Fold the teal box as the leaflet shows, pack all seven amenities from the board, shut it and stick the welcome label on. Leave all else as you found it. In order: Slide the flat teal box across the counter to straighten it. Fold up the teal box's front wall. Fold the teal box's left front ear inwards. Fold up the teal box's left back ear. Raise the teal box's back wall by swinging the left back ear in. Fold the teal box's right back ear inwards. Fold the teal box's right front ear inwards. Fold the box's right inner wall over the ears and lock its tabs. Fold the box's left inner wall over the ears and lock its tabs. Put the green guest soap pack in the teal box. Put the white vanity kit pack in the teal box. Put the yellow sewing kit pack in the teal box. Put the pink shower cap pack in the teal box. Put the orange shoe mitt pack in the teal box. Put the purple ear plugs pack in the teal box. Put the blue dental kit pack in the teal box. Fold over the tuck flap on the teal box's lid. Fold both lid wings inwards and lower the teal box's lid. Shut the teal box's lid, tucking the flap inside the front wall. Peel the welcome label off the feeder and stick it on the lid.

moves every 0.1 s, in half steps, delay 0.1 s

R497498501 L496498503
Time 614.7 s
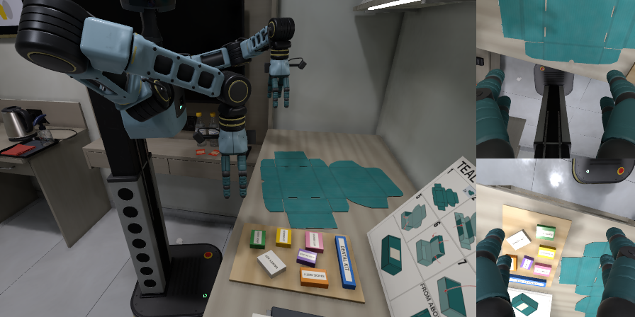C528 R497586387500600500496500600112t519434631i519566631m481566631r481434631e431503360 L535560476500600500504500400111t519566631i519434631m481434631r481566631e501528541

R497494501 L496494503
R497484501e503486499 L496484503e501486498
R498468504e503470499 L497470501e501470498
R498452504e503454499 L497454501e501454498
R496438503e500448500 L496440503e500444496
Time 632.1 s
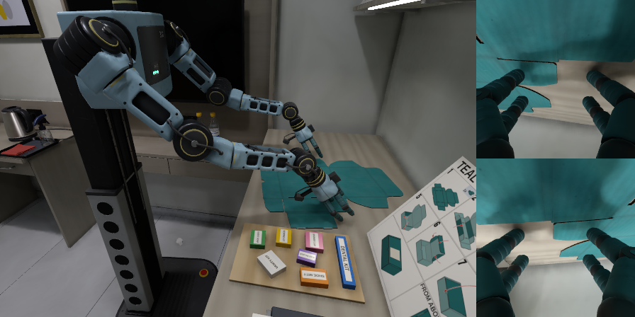C528 R578628412564576509499489599070t518457631i519543631m481543631r481457631e471562391 L582628503552585487507511599069t518543631i519457631m481457631r481543631e479562518

R467500503502504505500 L475502500499502506500
R462500503503504508500 L474502502499504506500t502500500
R453502505502506510500e463526501 L470502502499506506500
R442502503502506513500e456528502 L462502503499508506500e477516510
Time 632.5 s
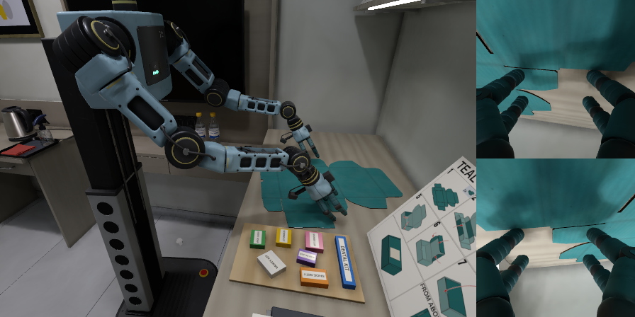C528 R573628412562578508501488599070t519457631i519543631m481543631r481457631e466566390 L578628503549586486508511599069t519543631i519457631m481457631r481543631e477564520

R434502506502508513500 L458502503499508506500t501501500
R432502505503508515500 L455502504499508506500
R431502507503508515500 L457502505499508506500t500501500
R434502506502508514500 L458502503500510509500
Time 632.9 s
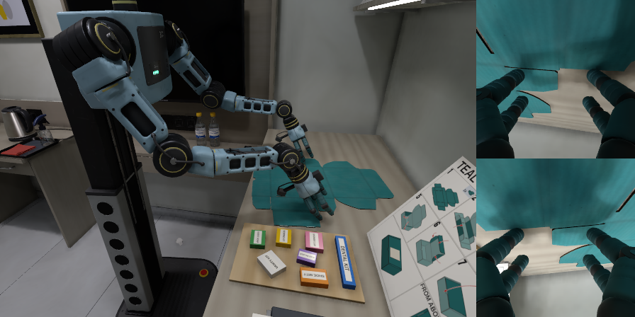C528 R563628413557582507506488599070t519456631i519543631m481543631r481457631e458571390 L572628504546588484512511599070t519543631i519457631m481457631r481543631e472566522

R433502508502508514500 L458502503500510509500
R433502508502508514500 L456502502500510509500
R431502507503508515500 L457502505499508506500
R432502505503508515500t500501500 L457502505499508506500
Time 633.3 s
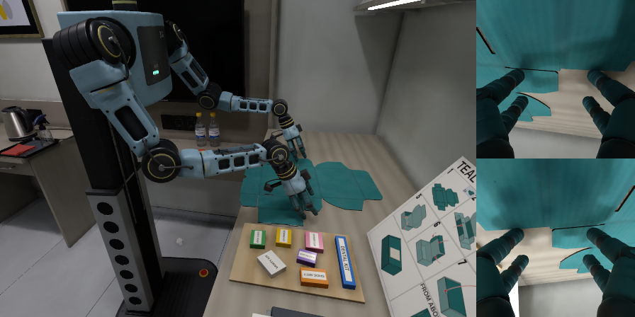C528 R552628415551586505511487599070t519456631i519543631m481543631r481457631e451574390 L565629505541590483517511598070t519544631i519457631m481457631r481543631e468568526

R432502505502508514500 L458502503501508507500t499500500
R438504506502508514500 L461502502500508509500
R448502504501506512500 L468502501499508506500
R458502503502506510500 L472500501499506506500t500499500
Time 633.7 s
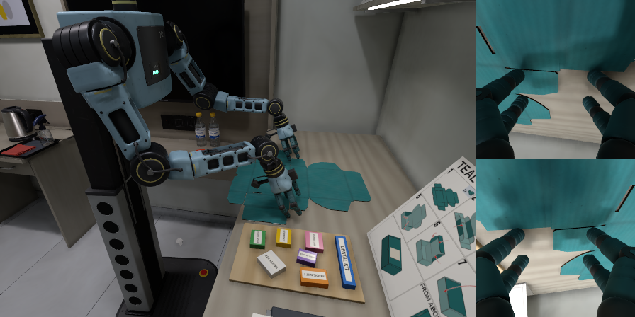C528 R541629416544590504517488598069t519457631i519543631m481543631r481457631e444577390 L559629505537591481521511597070t518544631i519457631m481457631r481543631e463569529

R465502502501504507500 L477500501
R474498502502504505500 L481498501t501499500
R484492501t500499500 L488492501499502502500
R493486501 L496486500
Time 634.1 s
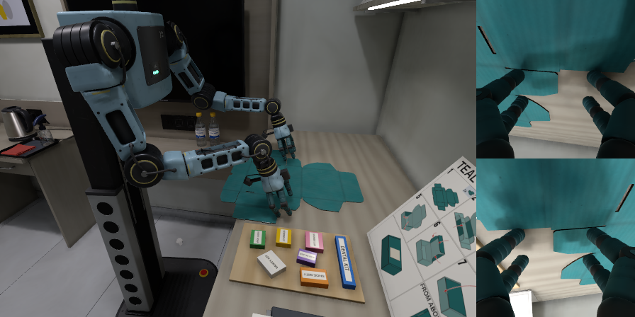C528 R535629417539592503520488597069t519458631i519543631m481543631r481457631e440577390 L555629506534592480524512596070t518543631i519457631m481457631r481543631e461569531

R498482499 L500482500
R498484499 L500484500
hold
hold
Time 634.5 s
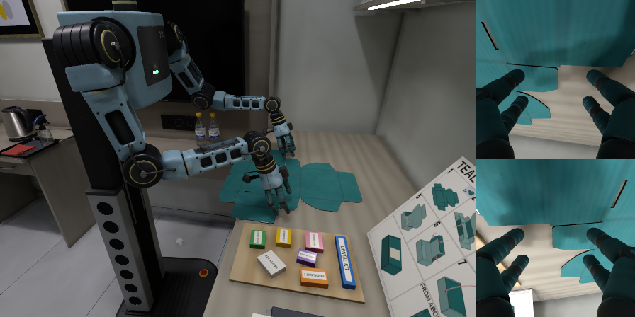C528 R534627417539592504521488597070t519457631i519543631m481543631r481457631e440578390 L555627506533592480524513596069t519543631i519457631m481457631r481543631e461569531

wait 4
L497498496
hold
hold
hold
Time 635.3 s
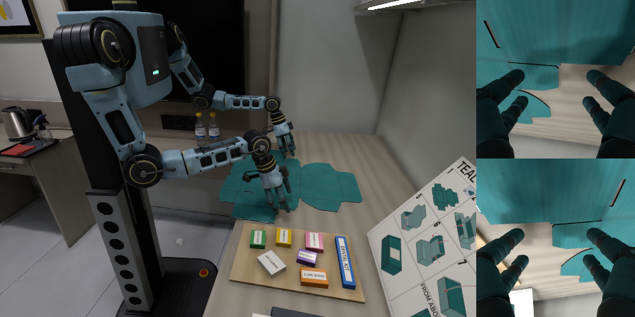C528 R534626417539592503521488597070t519457631i519543631m481543631r481457631e440578390 L555626506533592479524513596069t519543631i519457631m481457631r481543631e461569531

hold
Re508498484 L498498499
R500498500e524492449
Re541484418
Re552474401
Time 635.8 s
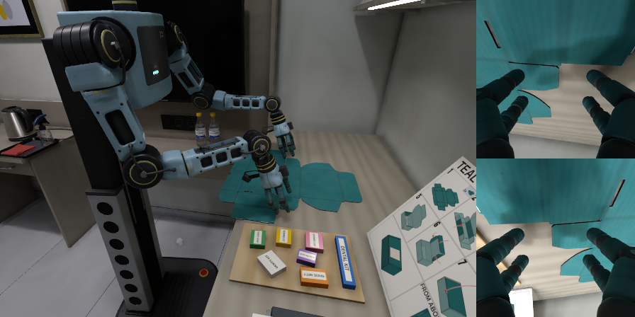C528 R534626417539592503521488597070t519457631i519543631m481543631r481457631e441577388 L555626506533592479524513596069t519543631i519457631m481457631r481543631e461569531

Re558464402 L499498497
Re562456408
Re566448417
R496494500t500495500i500505500m500505500r500495500e559450434 L491490500t500489500i500511500m500511500r500489500
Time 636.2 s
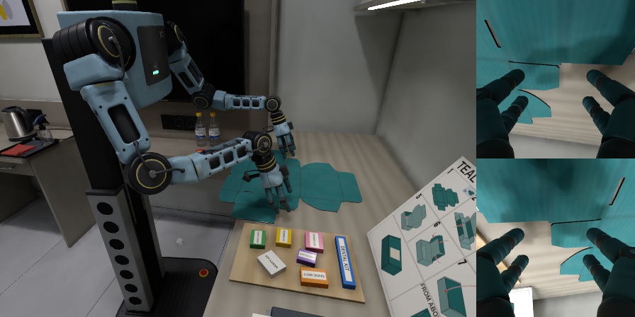C528 R534626417540592503521488597070t519457631i519543631m481543631r481457631e449572372 L555626505533592479524513596069t519543631i519457631m481457631r481543631e461569531

R497478505501500503500e545462462 L480472499501500498500t500488500i500512500m500512500r500488500
R496468516499500506500 L455462499501500494500t500488500i500512500m500512500r500488500
R493468535500500509500 L420464499504498488500t500488500i500512500m500512500r500488500e414512530
R489480551498498512500 L387474500504498484500t500488500i500512500m500512500r500488500e379512536
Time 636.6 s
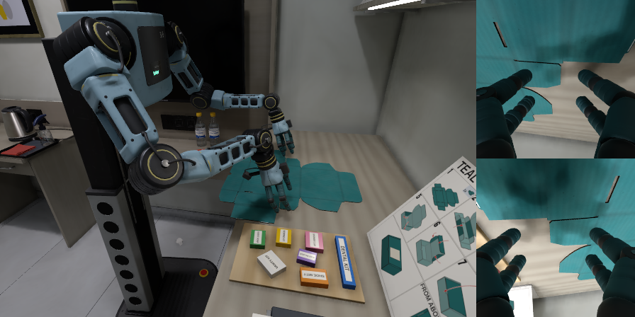C528 R534623418539592502521488597078t519452631i519547631m481547631r481453631e457566364 L552623505534592480525512596048t519532631i519467631m481467631r481533631e458570533

R487490563497500514500 L364482497505498482500t500489500i500512500m500512500r500488500e354504537
R487496568495500513500 L355486496503498481500t500494499i500509498m500509498r500491498e344490536
R486498570495500513500 L351488496503498481500t500497500i500503500m500503500r500496500e338474528
R486498570497500514500 L352492495503498481500t500494498i500509497m500509497r500491497
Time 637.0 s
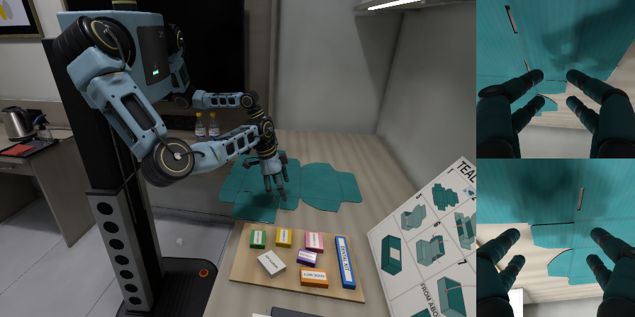C528 R532621427531595501522492597079t519452631i519548631m481548631r481452631e462566371 L532619505544588483524507597023t519519631i519480631m481480631r481520631e435571540

R486498565497500514500 L356496490503498481500t500487495i500519493m500519493r500481493
R487502563497500514500 L364504483499498481500t500497499i500504499m500504499r500496499
R488506557496500512500 L376516474494500481500t500505502i500495502m500495502r500506502
R490510553497500510500 L391532463490502481500m500490504
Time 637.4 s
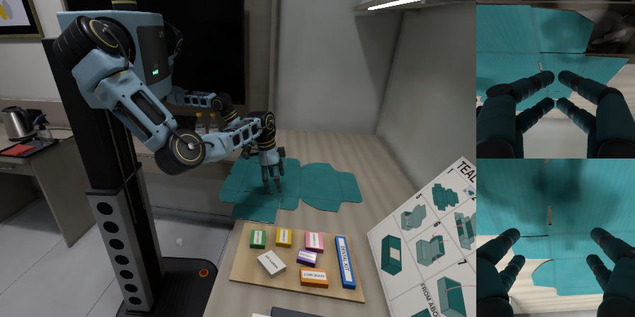C528 R530621439523597499522496597079t519452631i519548631m481548631r481452631e467565382 L508618504554583484523503597001t519510628i519492627m481492627r481508627e408563542

R491514547498500508500 L406548451484504483500e412456461
R491518543498500508500 L418560441480504483500r500503501e437470460
R490520540498500508500 L425566436477506483500e457482466
R489520537498500508500 L432570440477506483500
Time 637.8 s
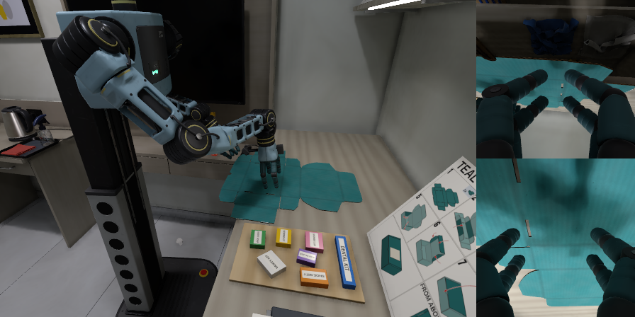C528 R529624448517598497523499597079t519452631i519548631m481548631r481452631e469563392 L492625497562575477525509596018t519518631i519483631m481483631r481518631e392555537

R492520532499500506500 L445572449481506485500
R495522522e509488530 L464574461485504490500
R496524512499500502500 L489572474
R498524504 L508562484
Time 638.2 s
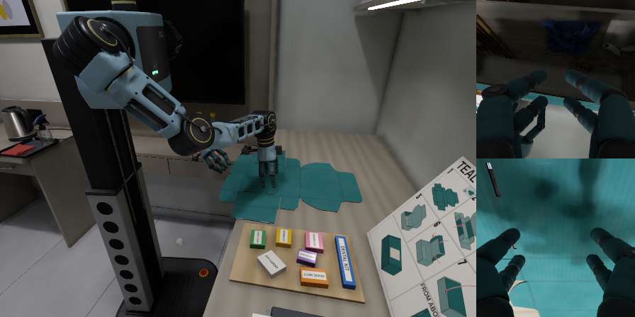C528 R528628454513599496523501597079t519452631i519548631m481548631r481452631e470561399 L482637488567566467529518594019t519518631i519483631m481482631r481518631e390555533

R498522499 L522544489
R498518499 L529524492
R496518498 L534508491
R497520496 L531500493500500500500
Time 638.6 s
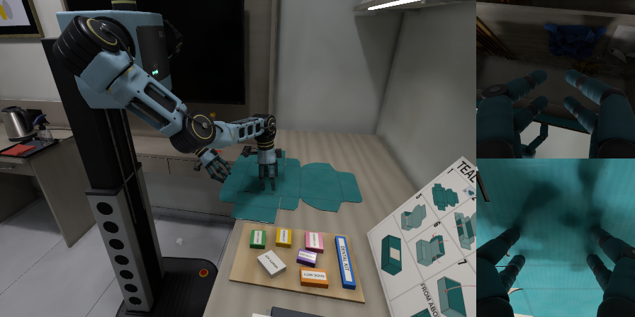C528 R528631454513599496523501597079t519452631i519547631m481548631r481452631e471561401 L485645486568565465530519594019t519518631i519483631m481482631r481518631e395561531

Ri500501501 L521498495
Ri500502501
L504500500
R497518496
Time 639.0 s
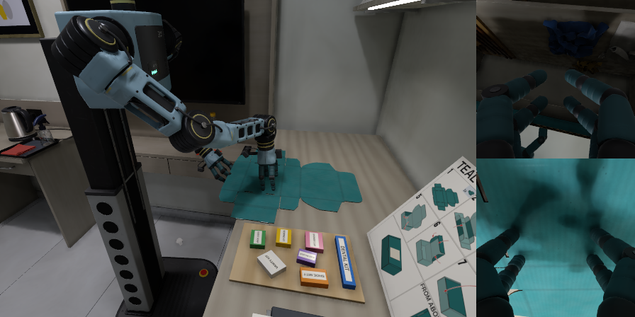C528 R528631455513599497523500597079t519451631i519547630m481548631r481452631e471560401 L489645485568565465530519594019t519518631i519483631m481482631r481518631e398563531

Rt500501501i500503501
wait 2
Ri500504501
L502500501
hold
Rt500502500 L504502500
Ri500505501
hold
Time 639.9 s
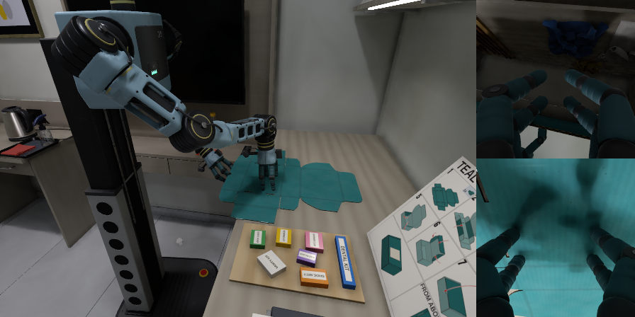C528 R528631454512599497523500597079t519452631i519547631m481548631r481452631e471560401 L489646485568565465530519594019t519518631i519483631m481482631r481518631e398563531

hold
Ri500505501 L502482501501500503500
L504466500503502508500
Rt500501501 L504452502502502513500
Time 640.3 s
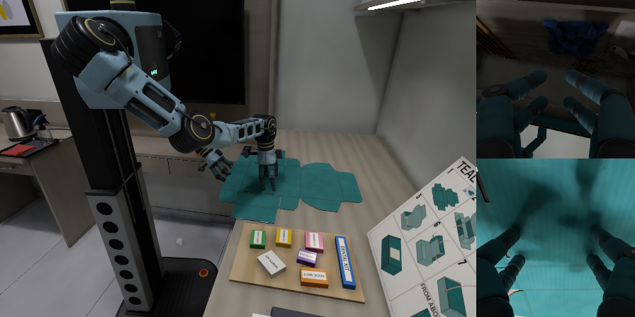C528 R528631454512599497523500597079t519452631i519547631m481548631r481452631e471561401 L489644485567565465530519594019t519518631i519483631m481482631r481518631e398563531

L502448501503502515500
L504446500503502515500
L510446498503502515500
Ri500506500 L520446497502502517500m500499500
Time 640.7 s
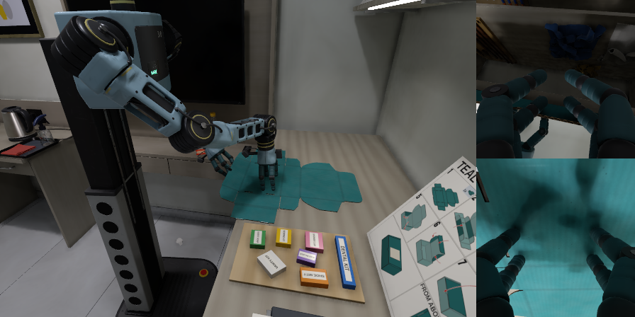C528 R528631454512599497523500597079t519452631i519547632m481548631r481452631e471561401 L489636485561572466529519594019t519518631i519483631m481482631r481518631e397560534

L527448496503502520500e521510511
L532450494504502522500e533520506
L535454493507502526500e547528504
L540458492507502531500e566538503
